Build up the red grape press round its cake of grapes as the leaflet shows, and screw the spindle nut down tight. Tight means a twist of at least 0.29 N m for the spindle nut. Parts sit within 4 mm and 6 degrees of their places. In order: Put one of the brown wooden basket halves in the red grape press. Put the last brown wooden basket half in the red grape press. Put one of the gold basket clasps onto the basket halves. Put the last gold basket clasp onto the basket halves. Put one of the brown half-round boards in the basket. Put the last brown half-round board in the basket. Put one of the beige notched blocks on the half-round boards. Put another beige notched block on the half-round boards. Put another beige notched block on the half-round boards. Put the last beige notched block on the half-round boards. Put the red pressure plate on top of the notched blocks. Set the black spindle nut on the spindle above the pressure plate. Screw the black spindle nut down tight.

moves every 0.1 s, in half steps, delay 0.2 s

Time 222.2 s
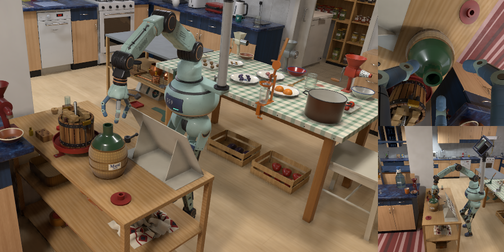C526 R439675617490599489431485429076t500454647i540523647m460523646e480584698

B500537500
B500536500
B501534500
B501532500
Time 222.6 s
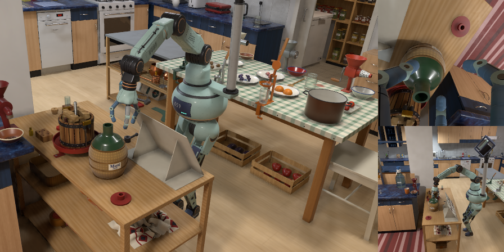C526 R450675605490599489431485430076t500454647i540523647m460523646e492584686

B500531500
B500530499
B500528499
B500526500
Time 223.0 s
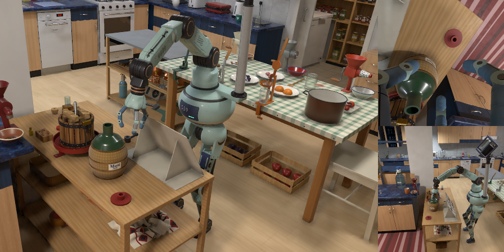C526 R460676595490599489431485430076t500454647i540523647m460523646e502584676

B500524500
B500522500
B500520500
B500517500
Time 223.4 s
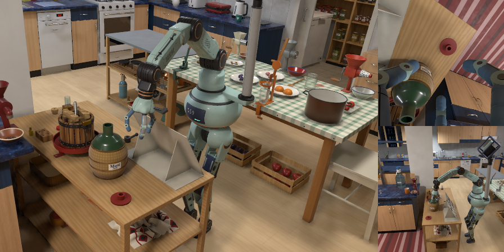C526 R469675587490599489431485430076t500454647i540523647m460523646e510584668

B500515500
B500513500
B500510500
B500508500
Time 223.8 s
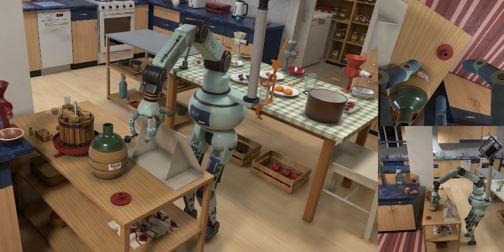C526 R475675581490599489431485430076t500454647i540523647m460523646e517584661

B500506500
hold
hold
hold
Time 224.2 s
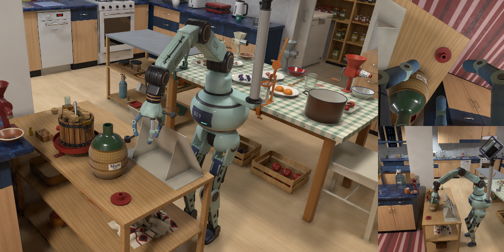C526 R477675579490599489431485430076t500454647i540523647m460523646e519584659

hold
hold
R495516497498508500500t500505500i496497500m504498500
R484536497496518499500t500512500i490494500m510494500
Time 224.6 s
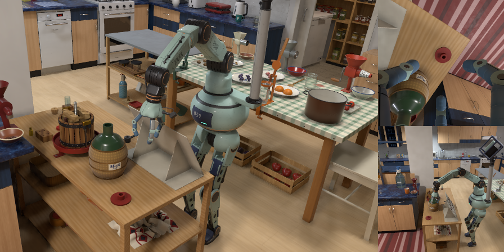C526 R477675579490599489430485430076t500454647i540523647m460523646e519584659

R473562495494530499500t500512500i490494500m510494500
R463582491490542498500t500511500i489494500m510494500
R458596488488548498500i495497500m504497500
R456600487488550498500i496498500m504498500
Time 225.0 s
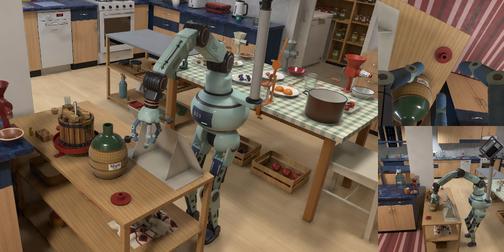C526 R474683578489599488422484440058t500464647i532519647m467519647e516588657

R455606489486552497500t500504499i496498499m504498499
R455606489486554497500t500507498i492495497m508496498
R453604489486554497500t500499500i499500500m501499500
R456606487486552497500t500497501i502501501
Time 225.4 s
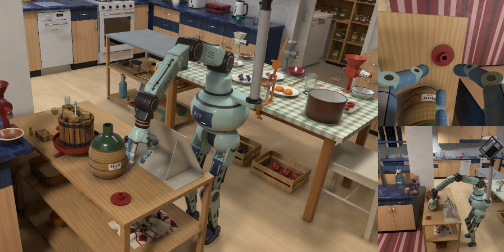C526 R464705575487598484405483475044t500471647i526515647m473515646e510604653

R459600490486546497500
R467590491488538500500t500499500
R481564494492522500500
R493542496496508501500
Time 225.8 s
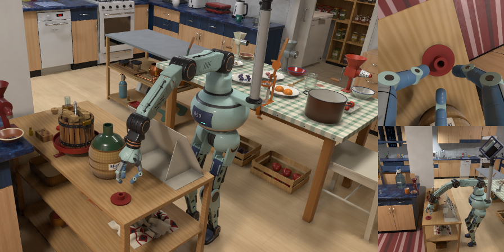C526 R455728573483597482402486515042t500471647i525514647m475514646e505627650

R498520498
R500508500
hold
hold
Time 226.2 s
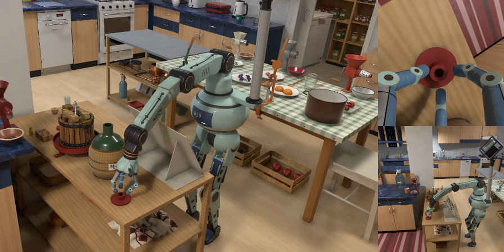C526 R452739572481596480404486525043t500470646i525515647m474514646e505639650

R496514501
R494528501t500505500i495497500m504498500
R496534501500502500500
R498532500t500505500i495497500m504498500
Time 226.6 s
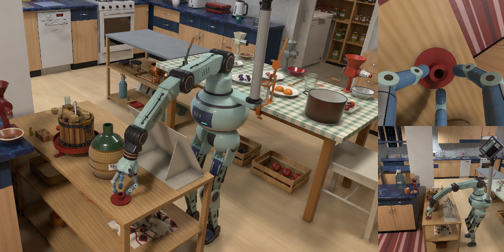C526 R452740572481596480404486525043t500470646i525515647m474514646e504640650

R500520500t500505500i495497500m504498500
Rt500499500i495497500m504498500
Rt500498500i500500499m504498500
Rm504498500
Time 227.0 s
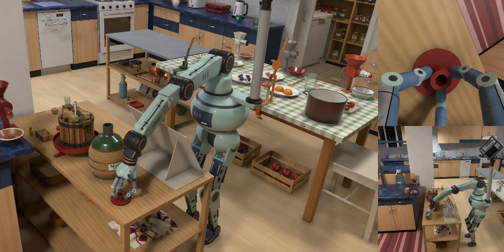C526 R452746572481596480404486526032t500476646i520512647m479512646e505648651

Rt500503500i494496498m503498499
Rt500510497i485491494m510494495
Rt500516494i478487489m518489490
Rt500517492i477486486m520488487
Ri478486487m519488488
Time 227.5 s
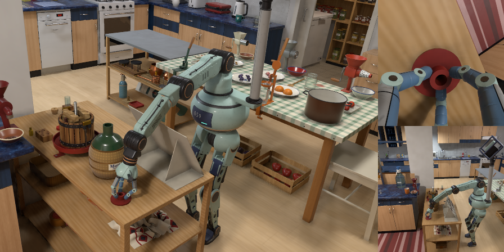C526 R451746572481596480404486526028t500477646i518511647m482511646e505648651

hold
R500500502t500516493
R500484502
R500462500
R498428498t500515493i481487489m517490490
R500404500t500517492i480486488m519489489
